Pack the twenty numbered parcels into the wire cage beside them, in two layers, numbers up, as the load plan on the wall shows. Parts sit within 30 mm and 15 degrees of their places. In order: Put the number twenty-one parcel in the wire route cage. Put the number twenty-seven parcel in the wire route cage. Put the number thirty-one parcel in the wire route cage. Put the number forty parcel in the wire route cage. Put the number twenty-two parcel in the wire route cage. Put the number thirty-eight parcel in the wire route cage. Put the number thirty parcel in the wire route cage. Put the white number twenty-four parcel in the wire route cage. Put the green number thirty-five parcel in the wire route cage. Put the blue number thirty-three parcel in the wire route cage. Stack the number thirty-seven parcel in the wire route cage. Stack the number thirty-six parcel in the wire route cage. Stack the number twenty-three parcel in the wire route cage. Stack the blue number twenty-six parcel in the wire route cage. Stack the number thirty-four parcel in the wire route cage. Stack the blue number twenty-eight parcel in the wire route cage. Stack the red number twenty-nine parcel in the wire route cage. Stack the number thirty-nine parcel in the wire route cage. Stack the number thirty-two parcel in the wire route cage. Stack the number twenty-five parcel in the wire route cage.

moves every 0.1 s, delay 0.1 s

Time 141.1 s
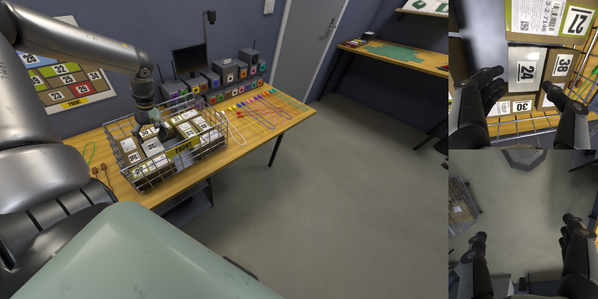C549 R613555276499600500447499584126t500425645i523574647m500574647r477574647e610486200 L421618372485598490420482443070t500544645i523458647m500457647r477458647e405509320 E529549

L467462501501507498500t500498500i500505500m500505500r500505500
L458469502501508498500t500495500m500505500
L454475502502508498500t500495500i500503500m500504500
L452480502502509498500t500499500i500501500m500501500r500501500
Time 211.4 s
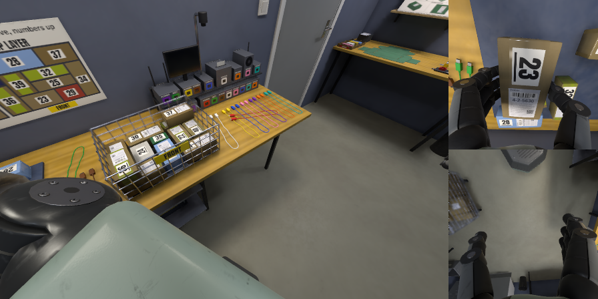C549 R614555276499600500447499585126t500425645i523574647m500574647r477574647e610486202 L304614288500600499414500449072t500547645i523457647m500457647r477457647e374512262 E529549

L518476542501512500500
L520478542501512500500
L523480542500512500500
L525482542500512500500
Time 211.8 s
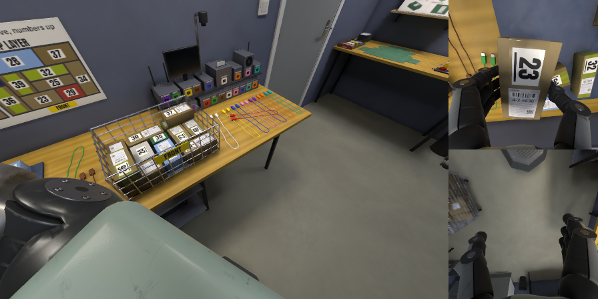C549 R614555276499600500447499584126t500425645i523574647m500574647r477574647e610486202 L313605308500600499406500466072t500547645i523457647m500457647r477457647e379505270 E529549

L527484540501512500500
L529485540501512499500
L531487539500512499500
L533489538500512500500
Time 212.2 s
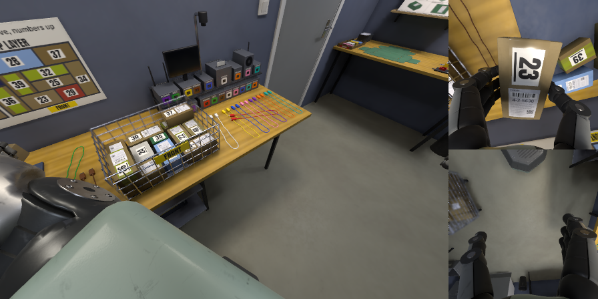C549 R614555276499600500447499584126t500425645i523574647m500574647r477574647e610486201 L326599326500600499401500483072t500547645i523457647m500457647r477457647e384500277 E529549

L535490537501513500500
L537491535501513500500
L539493532500513500500
L540494530500513500500
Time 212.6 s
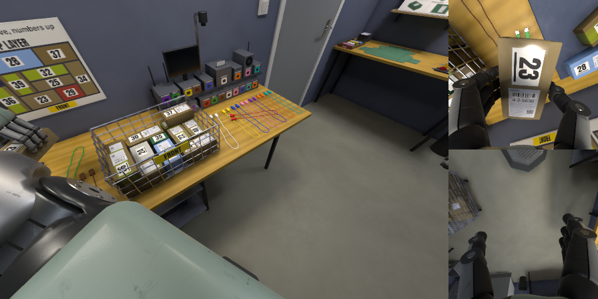C549 R614555276499600500447499584126t500425645i523574647m500574647r477574647e610486201 L342596342500600499400500503072t500547645i523457647m500457647r477457647e389496283 E529549

L542495529501513499500
L545497527501513499500
L546498524500514500500
L546498522500514500500
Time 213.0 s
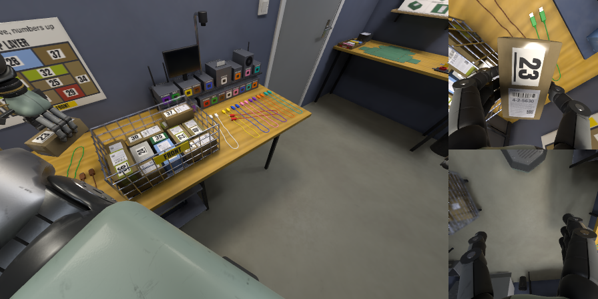C549 R614555276499600500447499584126t500425645i523574647m500574647r477574647e610486201 L361595354500600499403500523072t500547645i523457647m500457647r477457647e394493287 E529549

L549498519501514499500e505499507
L550499516501514499500e497505503
L550498513500515500500e497506505
L551498510500515500500e497506507
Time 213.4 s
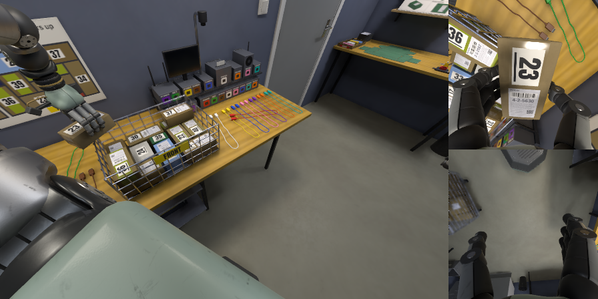C549 R614555276499600500447499584126t500425645i523574647m500574647r477574647e610486201 L383595362500600499411500545072t500547645i523457647m500457647r477457647e394493290 E529549

L551499506500514500500e500503507
L552499503500515499500e504500508
L552499500500515499500e501504508
L551498497500515499500e501504508
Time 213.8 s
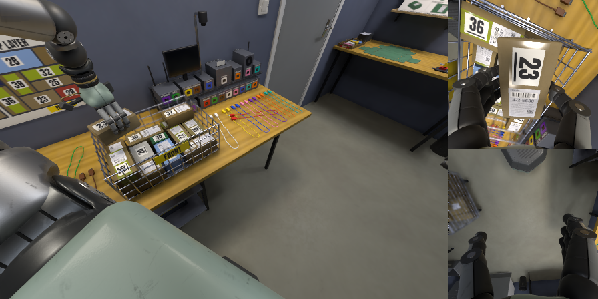C549 R614555276499600500447499584126t500425645i523574647m500574647r477574647e610486201 L406595364500600499423500564072t500547645i523457647m500457647r477457647e395494293 E529549

L548498494500514500500
L543498492500513500500
L536498492501511499500
L525499493500508499500
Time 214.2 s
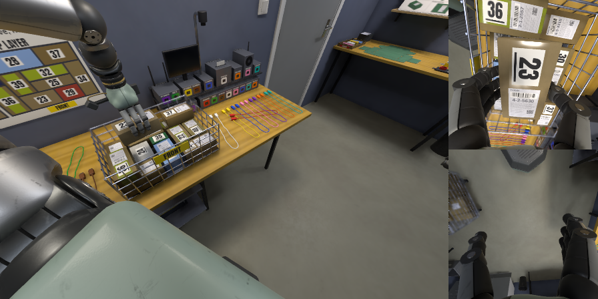C549 R613555276499600500447499584126t500425645i523574647m500574647r477574647e610486201 L425595361500600500437500578072t500547645i523457647m500457647r477457647e397493295 E529549

L513499495500504499500
hold
L500498499
L499498499500500500500
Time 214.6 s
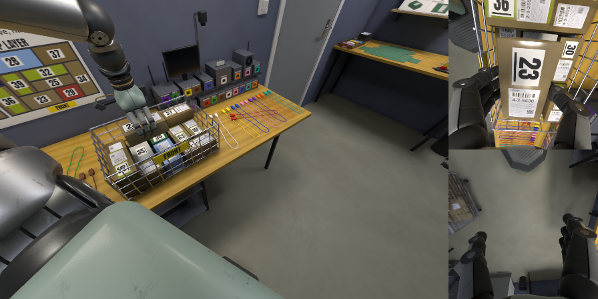C549 R613555276499600500447499584126t500425645i523574647m500574647r477574647e610486201 L428595361500600500440501580072t500547645i523457647m500457647r477457647e398493296 E529549

L500500498
L501509495
L501520491
L501531492
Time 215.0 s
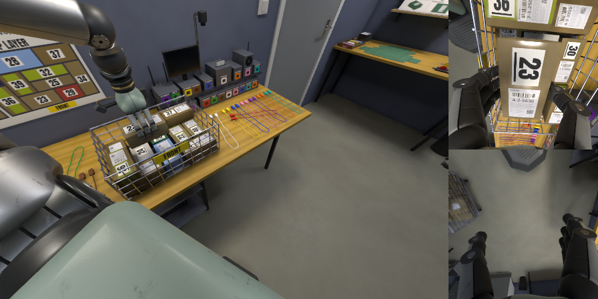C549 R613555276499600500447499584126t500425645i523574647m500574647r477574647e610486201 L428599359500600500440500580072t500547645i523457647m500457647r477457647e396495297 E529549

L500537494
L499534495
L500530494
L499522492
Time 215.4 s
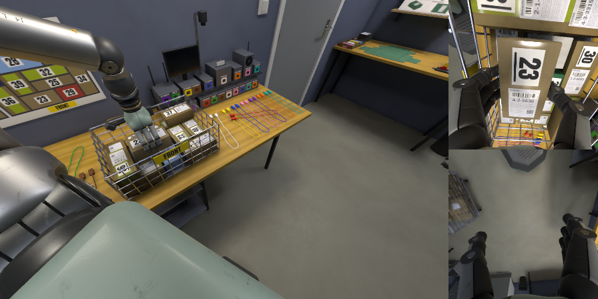C549 R614555276499600500447499584126t500425645i523574647m500574647r477574647e610486201 L428615357500600499440501580072t500547645i523457647m500457647r477457647e393503302 E529549

L499516490
L500512492
L500509496
L500504498
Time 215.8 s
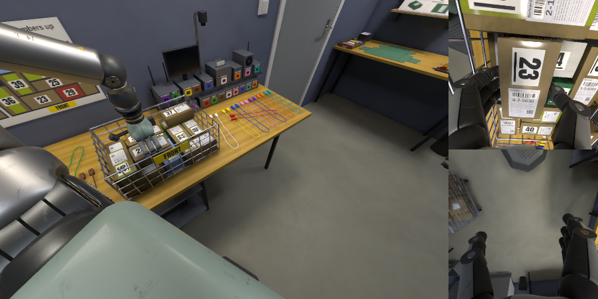C549 R614555276499600500447499585126t500425645i523574647m500574647r477574647e610486201 L428621354500600500440500580072t500547645i523457647m500457647r477457647e391506304 E529549

hold
L500499499
hold
Lt500489500i500506500m500506500r500506500
Lt500496500i500502500m500502500r500502500
Lt500501500i500499500m500499500r500499500
hold
Li500499500m500499500r500499500
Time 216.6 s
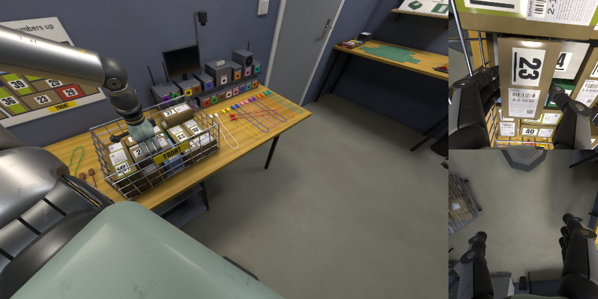C549 R614555276499600500447499584126t500425645i523574647m500574647r477574647e610486201 L428622354500600500440501580076t500549645i523456647m500456647r477456647e391507304 E529549

Lt500501500i500499500m500499500r500499500
Lt500502500i500497500m500497500r500497500
Lt500503500i500496500m500496500r500496500
Lt500503500i500497500m500497500r500497500
Lt500501500i500498500m500498500r500498500
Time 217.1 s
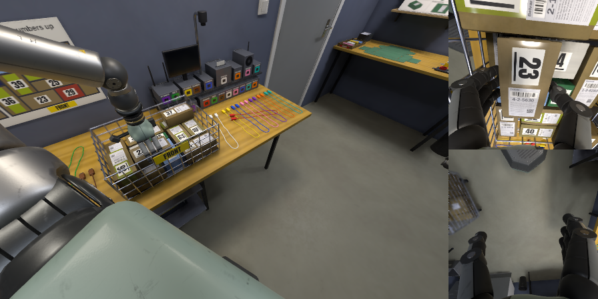C549 R614555276499600500447499584126t500425645i523574647m500574647r477574647e610486201 L428622354500600500440500580080t500551645i523453647m500453647r477453647e391506304 E529549

L500498499499500500500t500499500
L501494499496501497500i500499500e503497502
L502490499492501493500
L502490498489500491500
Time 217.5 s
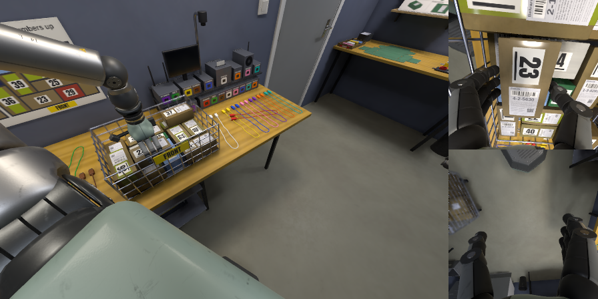C549 R614555276499600500447499585126t500425645i523574647m500574647r477574647e610486201 L428621354503600495441506580082t500551645i523452647m500452647r477452647e392506304 E529549

L503492497487500490500
L503493496485500489500
L503494495485500489500
L503494495486500489500t500499501
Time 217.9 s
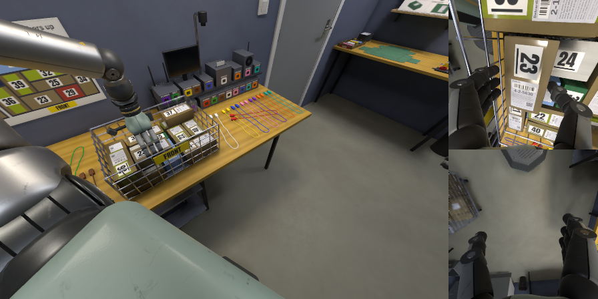C549 R614555276499600500447499584126t500425645i523574647m500574647r477574647e610486201 L430617353519595475443531576082t500551645i523452647m500452647r477452647e393509309 E529549

L503494494486500489500t500498501
L503495495487500490500
L503496495490500492500t500498500
L502497497494500496500
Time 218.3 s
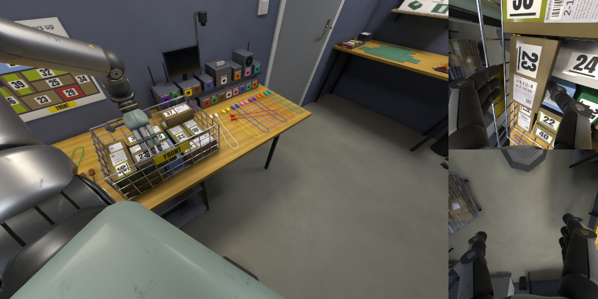C549 R614555276499600500447499584126t500425645i523574647m500574647r477574647e610486201 L431615351533584456450554567081t500551645i523452647m500452647r477452647e397511315 E529549

hold
L501499498
hold
hold
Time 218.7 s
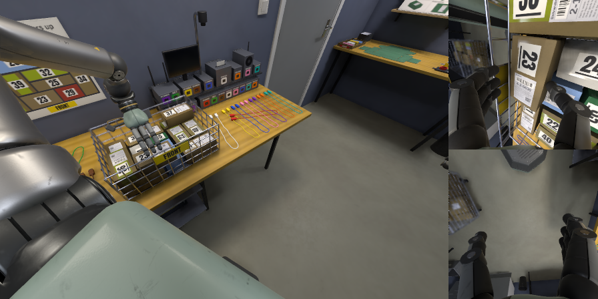C549 R613555276499600500447499584126t500425645i523574647m500574647r477574647e610486201 L431615350534582453451558565080t500550645i523452647m500452647r477452647e397512316 E529549

hold
L500499498t500501500
hold
hold
L500499498
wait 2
L498495501t500503500i500497500m500497500r500497500
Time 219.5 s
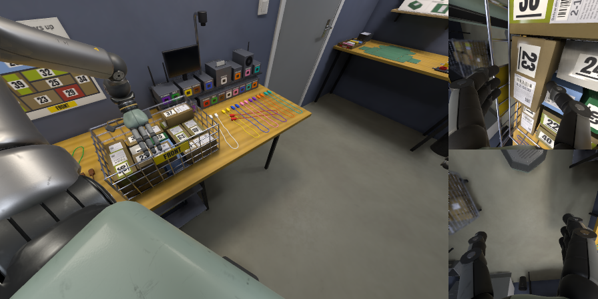C549 R613555276499600500447499584126t500425645i523574647m500574647r477574647e610486201 L431615350534582454451558565081t500550645i523452647m500452647r477452647e397512316 E529549

L496491504
L496485504t500502500
L496479503
L492472503501498500500
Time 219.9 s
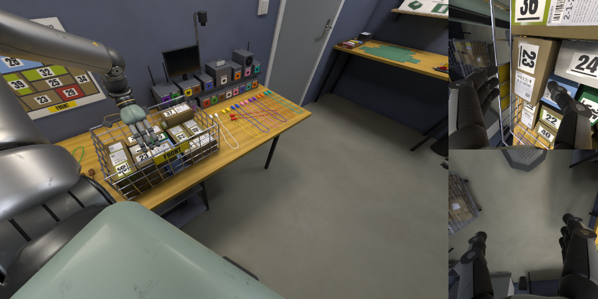C549 R613555276499600500447499585126t500425645i523574647m500574647r477574647e610486201 L429609352534582454451558565085t500552645i523449647m500449647r477449647e400508315 E529549

L486469503502496501500
L473473506504491504500
L460481510506486506500
L454489512507483507500
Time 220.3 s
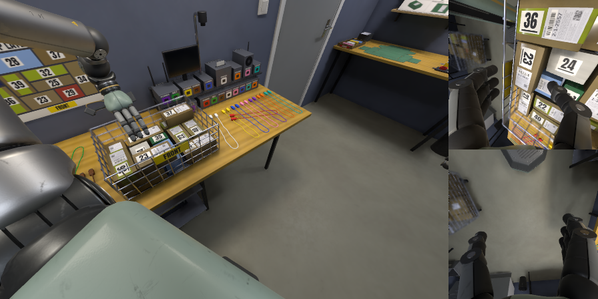C549 R613555276499600500447499584126t500425645i523574647m500574647r477574647e610486201 L418598356536586464440551561085t500552645i523449647m500449647r477449647e398502308 E529549

L451495512507482508500
L452498512506482509500
L452499513506481509500
L453499513505481510500
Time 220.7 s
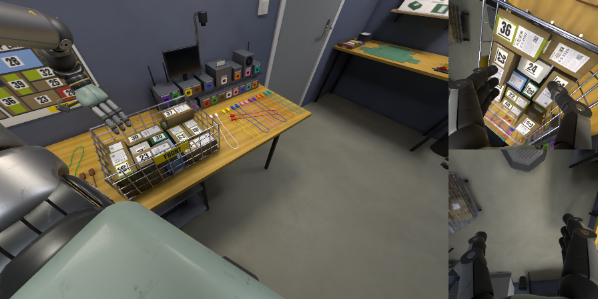C549 R614555276499600500447499584126t500425645i523574647m500574647r477574647e610486201 L397597363532593482419537546085t500552645i523449647m500449647r477449647e391504302 E529549

L453498513505482511500
L454499513504482511500
L454499513503481511500
L454499513502482511500
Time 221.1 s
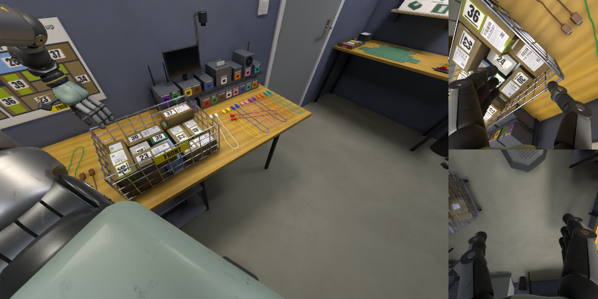C549 R614555276499600500447499584126t500425645i523574647m500574647r477574647e610486201 L375597370520598495405521522085t500552645i523449647m500449647r477449647e389507302 E529549

L454500513502482511500
L458504512501483511500
L464508510501485510500
L476512507500488507500
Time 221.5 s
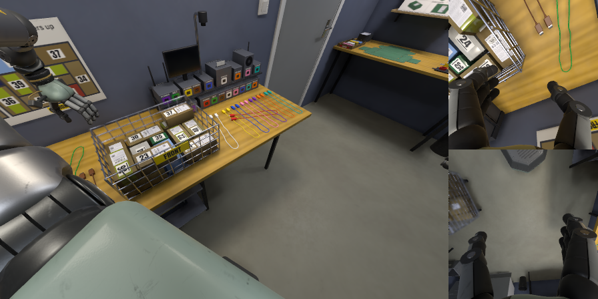C549 R614555276499600500447499584126t500425645i523574647m500574647r477574647e610486201 L356599376505600500400505496085t500552645i523449647m500449647r477449647e390512308 E529549

L487513504500491505500
L495508501
hold
L501498498
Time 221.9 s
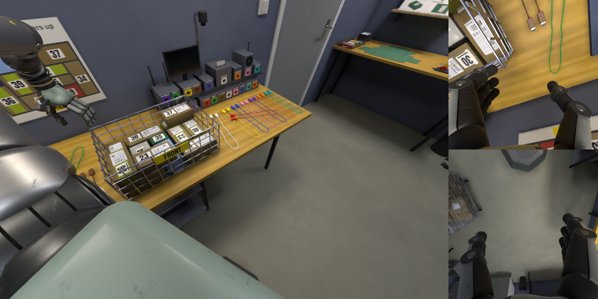C549 R614555276499600500447499584126t500425645i523574647m500574647r477574647e610486201 L353604377501600500401501488085t500552645i523449647m500449647r477449647e390515310 E529549

hold
L500499499500500501500
L500499499
B498502502
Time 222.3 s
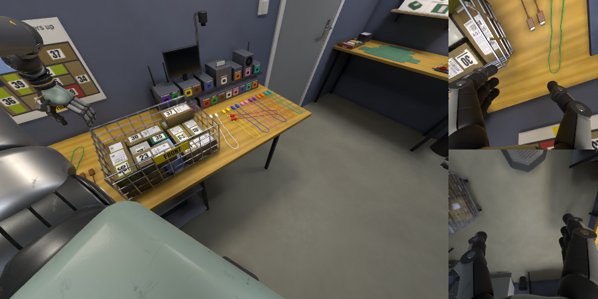C549 R614555276499600500447499585126t500425645i523574647m500574647r477574647e610486201 L352604377500600500401500488085t500552645i523449647m500449647r477449647e390515310 E529549

B493507508
B486515517
L497500497 B479522526
B472529534
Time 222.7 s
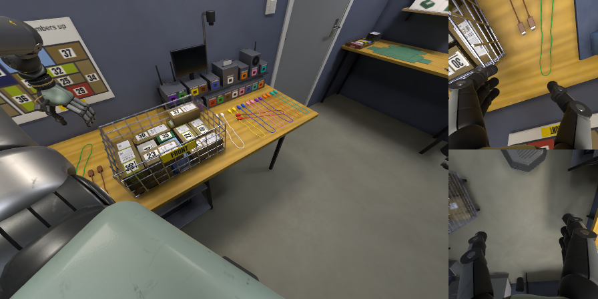C549 R613556276499600500447499584126t500425645i523574647m500574647r477574647e608486200 L352603377500600500401500488085t500552645i523449647m500449647r477449647e388515310 E529549

B465535541
B460539547
B457542551
B454545555
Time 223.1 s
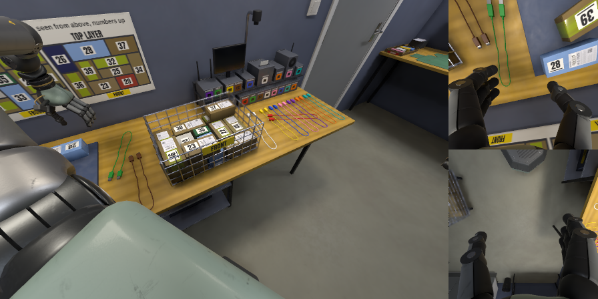C549 R613555276499600500447499584126t500425645i523574647m500574647r477574647e610486200 L352603377500600500401500488085t500552645i523449647m500449647r477449647e390515310 E529549

B452546556
B452546556
B455544554
B457542551
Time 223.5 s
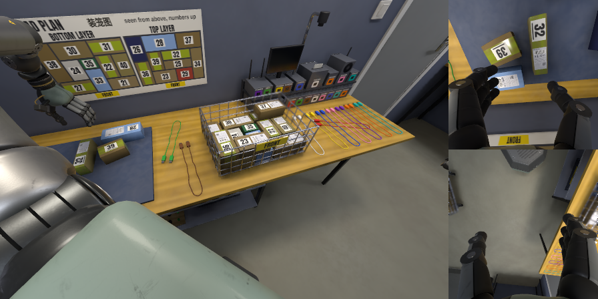C549 R614555276500600500446500584126t500425645i523574647m500574647r477574647e611486200 L353604377501600500401501488085t500552645i523449647m500449647r477449647e391515310 E529549

B461538547
B466534541
B471529535
B478522526
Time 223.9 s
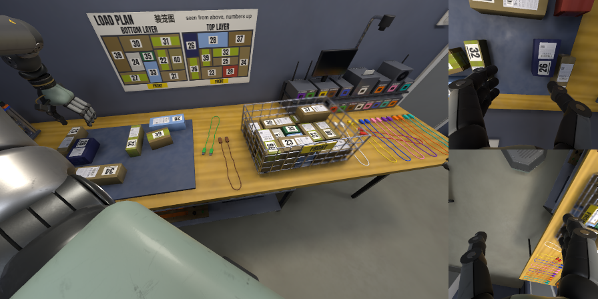C549 R614555276500600500447499585126t500425645i523574647m500574647r477574647e611486201 L353604377501600500401501489085t500552645i523449647m500449647r477449647e391515310 E529549

B486515518
B493508510
hold
hold
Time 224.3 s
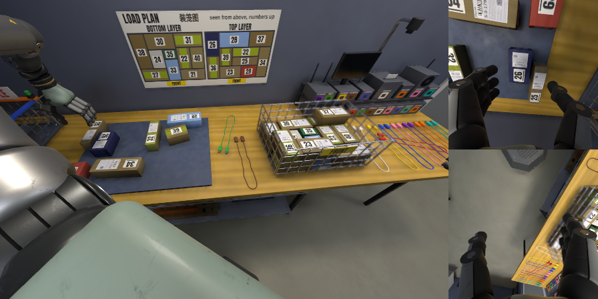C549 R615555276499600500447499585126t500425645i523574647m500574647r477574647e611486201 L353603377500600500401500489085t500552645i523449647m500449647r477449647e391515310 E529549

hold
hold
hold
hold
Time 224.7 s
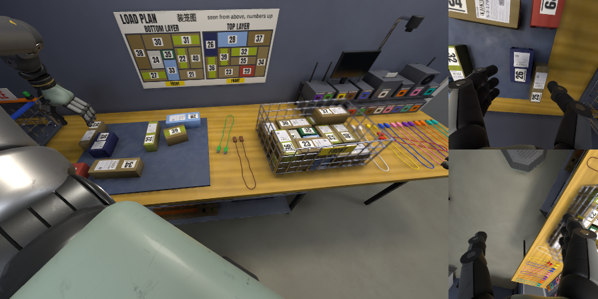C549 R613555276499600500447499584126t500425645i523574647m500574647r477574647e610486201 L352603377500600500401500488085t500552645i523449647m500449647r477449647e390515310 E529549

hold
hold
hold
L501500499t500498500
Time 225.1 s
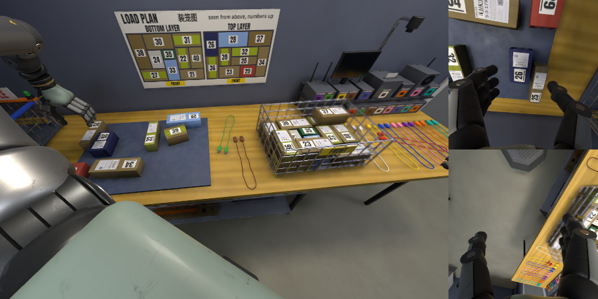C549 R614555276499600500447499584126t500425645i523574647m500574647r477574647e610486201 L353603377500600500401500488085t500552645i523449647m500449647r477449647e390515310 E529549

L503509500i500503500m500503500r500503500
L507519501t500495500i500502500m500501500r500502500
L508530501t500499500i500501500r500501500
L506538501500501500500
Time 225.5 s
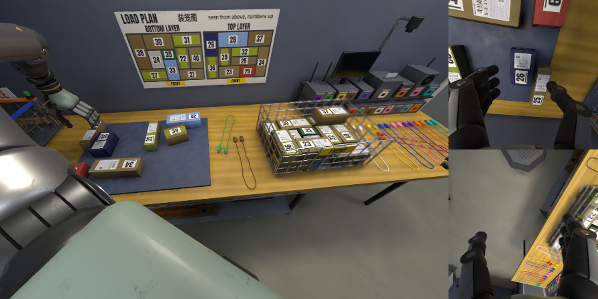C549 R614555276499600500447499584126t500425645i523574647m500574647r477574647e610486201 L355612378500600500401500488081t500549645i523451647m500451647r477451647e388519311 E529549

L504540500t500495500i500503500m500503500r500503500
L502538499t500501500i500501500m500501500r500501500
L501532499t500499500i500501500r500501500
L501526499t500502500
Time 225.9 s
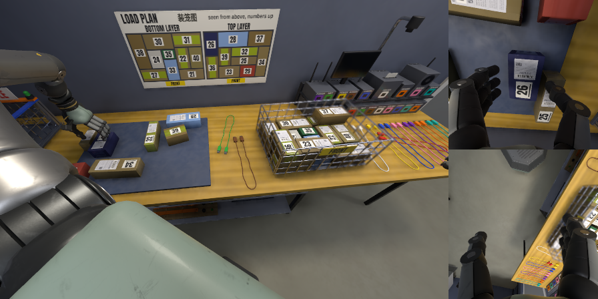C549 R614555276499600500447499584126t500425645i523574647m500574647r477574647e610486201 L356629378500600500401500489079t500549645i523452647m500452647r477452647e386528313 E529549

L501519498
L501514498
L502508500
L504505499
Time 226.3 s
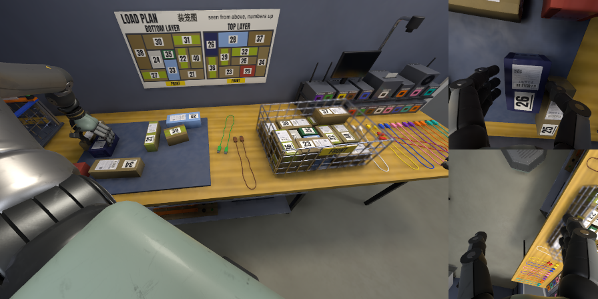C549 R614555276499600500447499585126t500425645i523574647m500574647r477574647e610486201 L356636379500600500401500489081t500551645i523452647m500452647r477452647e385532314 E529549

L505506499
L505507499t500498500
L503504498t500497500
hold
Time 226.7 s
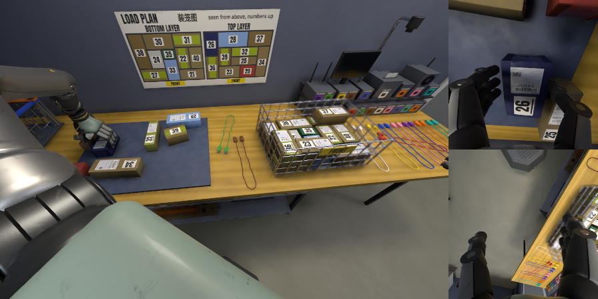C549 R614555276499600500447499584126t500425645i523574647m500574647r477574647e610486201 L357638379500600500401500489082t500551645i523452647m500452647r477452647e385534314 E529549

Lt500497500
Lt500497500
hold
L501499499
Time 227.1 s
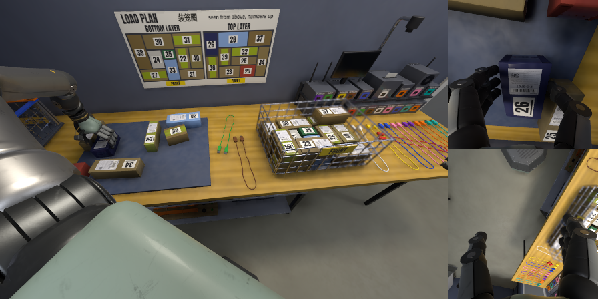C549 R614555276499600500447499585126t500425645i523574647m500574647r477574647e610486201 L358638379500600500401500489080t500549645i523452647m500452647r477452647e385534314 E529549

hold
Lt500500501i500503500m500503500r500503500
Lt500501500i500505500m500504500r500505500
hold
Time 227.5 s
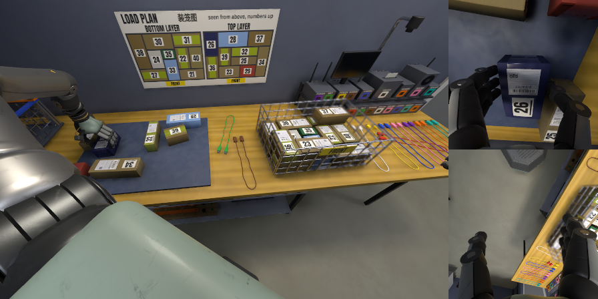C549 R614555276499600500447499585126t500425645i523574647m500574647r477574647e610486201 L358639379500600500401500489078t500549645i523453647m500454647r477454647e385534314 E529549

Li500499500m500504500r500505500
Lm500504500r500504500
Li500498500m500505500
Lt500494500i500503500m500501500r500502500
Lt500487500i500507500m500503500r500504500
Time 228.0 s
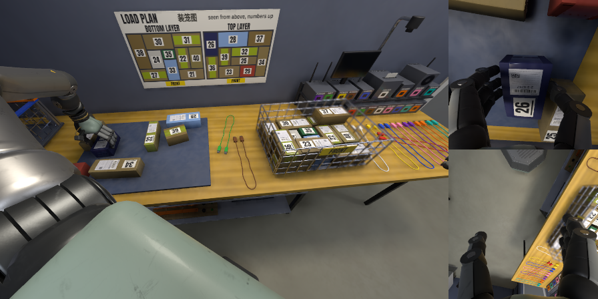C549 R614555276499600500447499584126t500425645i523574647m500574647r477574647e610486201 L358639379500600500401500489076t500551645i523453647m500457647r477458647e385534314 E529549

Lt500482499i500509499m500505499r500506499
Lt500484499m500507499r500507499
L501491498500502500500t500484499i500509499m500509499r500509499
L501479498500505500500
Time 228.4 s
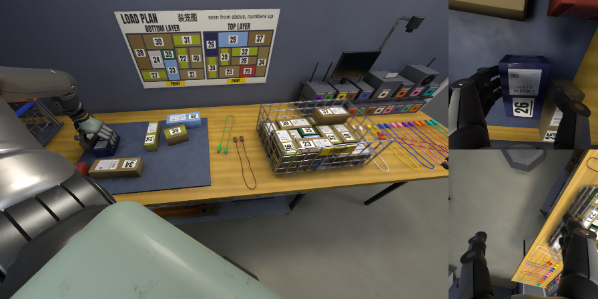C549 R614555276499600500447499584126t500425645i523574647m500574647r477574647e610486201 L358638378500600500400500490072t500547645i523456646m500457647r477458646e385533313 E529549

L503469497501510500500
L505467495500517500500
L507468494500523501500
L509469493500527501500
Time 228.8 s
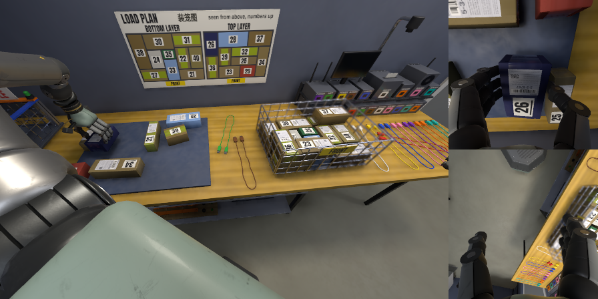C549 R614555276499600500447499585126t500425645i523574647m500574647r477574647e610486201 L360625378500600500401500515072t500547645i523456646m500457647r477458646e386523310 E529549

L511470491500529500500
L514471490500530500500
L516473489500530500500
L517475489500529500500
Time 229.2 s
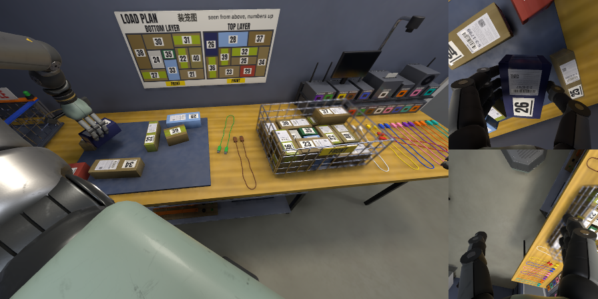C549 R614555276499600500447499585126t500425645i523574647m500574647r477574647e610486201 L365613374500600500418500557072t500547645i523456646m500457647r477458646e390510305 E529549

L518477488500529500500
L520478486500529500500
L521480486500529500500
L522482485500529500500
